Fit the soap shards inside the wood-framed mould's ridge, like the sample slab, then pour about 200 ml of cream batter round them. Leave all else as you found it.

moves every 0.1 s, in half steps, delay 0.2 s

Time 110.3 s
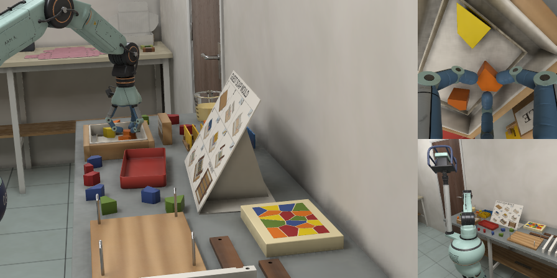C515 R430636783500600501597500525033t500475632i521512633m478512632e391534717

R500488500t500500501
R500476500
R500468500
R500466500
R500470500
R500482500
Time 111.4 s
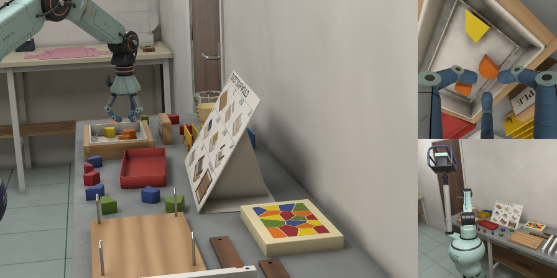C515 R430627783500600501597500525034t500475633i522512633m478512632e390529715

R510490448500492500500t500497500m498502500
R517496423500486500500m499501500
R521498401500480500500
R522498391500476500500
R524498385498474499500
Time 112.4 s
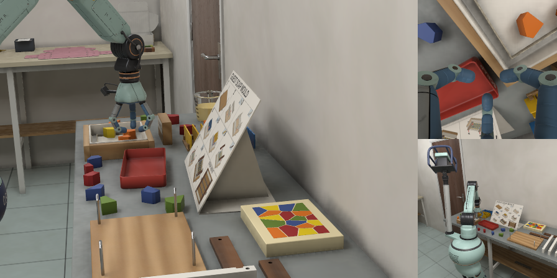C515 R440626735501600501580499561041t500472633i525514633m476514633e394505689

R524500387500464500500
R524498385498462499500
R524498385498462499500
R524500387498464499500
R525500384498466499500
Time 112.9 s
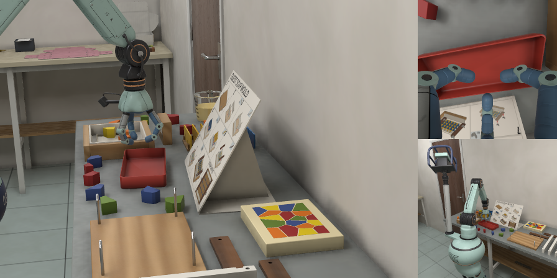C515 R446625707500600501557499582041t500472633i525514633m476514633e396500677

R524500387498466499500
R524500385498466499500
R524500387498470499500
R523502389498474499500
R523508389498474499500
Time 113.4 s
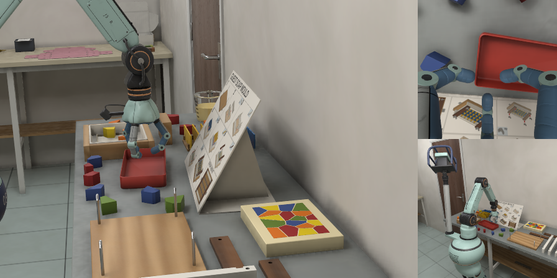C515 R453626672500600501526499597041t500472633i525514633m476514633e399497659

R520522403498478499500
R516532425498484499500
R509534457498490499500
R504530482498494499500
R501518496
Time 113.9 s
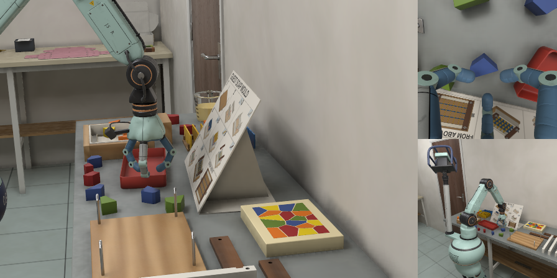C515 R458631650500600501509499600041t500472633i525514633m476514633e404500649

hold
hold
hold
R497508501499502502500
R496516501
R496518499500502500500
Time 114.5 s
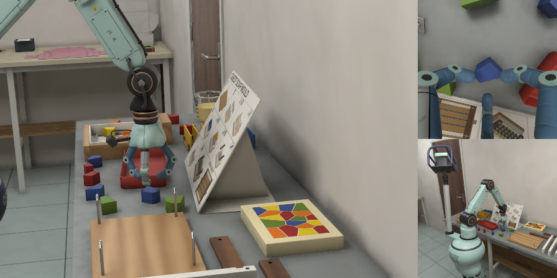C515 R458634649501600500507500600041t500472633i525514633m476514633e407502648

R498518499
R500518500
R500516500
R500512500
R500508500
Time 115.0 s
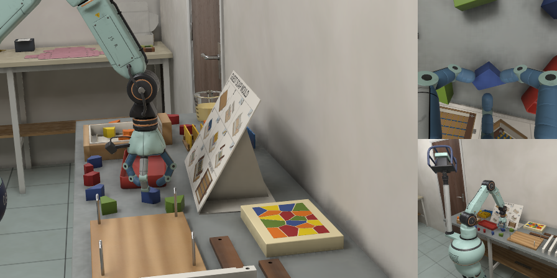C515 R458639649500600500509500600041t500472633i525514633m476514633e409505648

hold
hold
Rt500506500i495497500m504497500
hold
Rm505497500
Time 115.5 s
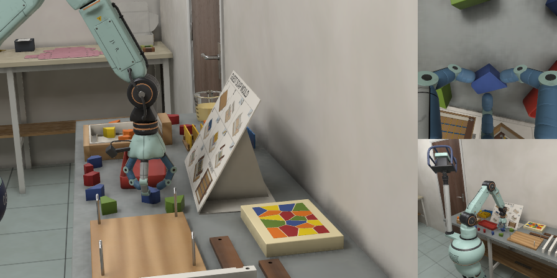C515 R458641649500600500509500600039t500473633i524514633m476514633e410506648

Rt500503500i495497500m505498500
Rt500498500i495497500m501500500
Rt500499499i498499499m502499498
Rt500502498i496498497m505497497
Rt500503498i498499497
